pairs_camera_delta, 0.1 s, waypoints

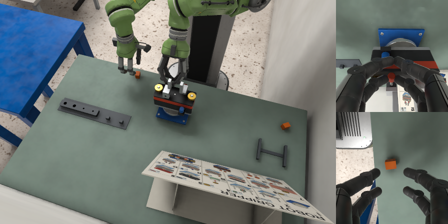R -147 -186 945, 1 48 88, -27 85 -46, 37, tips 19 -26 146, 18 27 146, -18 27 146, -18 -27 147. L 13 -114 842, -12 86 50, 96 24 -18, 0, tips 18 9 145, 18 -4 144, -18 -12 146, -18 12 146. Base. Camera 1603, -1 -48 -88

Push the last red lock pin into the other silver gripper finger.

R: position x=+0 y=+0 z=+0 rotation rx=+0.0 ry=-0.4 rz=-0.2 grip=-1 thumb thumb_x=+0 thumb_y=+0 thumb_z=+0 index index_x=+0 index_y=+0 index_z=+0 middle middle_x=+0 middle_y=+0 middle_z=+0 ring ring_x=+0 ring_y=+0 ring_z=+0 | L: position x=-2 y=+8 z=-4 rotation rx=+0.1 ry=-0.1 rz=+0.2 thumb thumb_x=+0 thumb_y=-3 thumb_z=-1 index index_x=+0 index_y=+4 index_z=-2 middle middle_x=+0 middle_y=+10 middle_z=-4 ring ring_x=+0 ring_y=-10 ring_z=-4 | base forward=+0 left=+0 turn_left=+0.0
